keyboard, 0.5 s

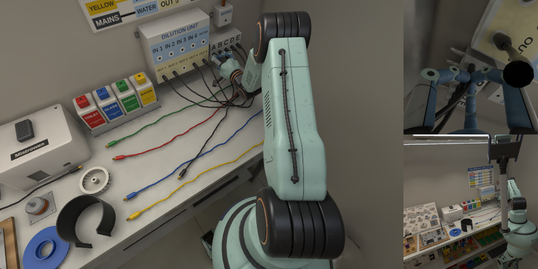R 71 572 786, -47 5 88, 4 -100 8, 1, tips 0 -10 130, 7 4 130, -7 4 130. Base. Head -32 58. Camera 695, 0 85 53, 100 0 0

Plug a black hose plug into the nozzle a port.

> d8 s13 x1 thumb 0 -8 3 index 8 5 5 middle -9 5 5
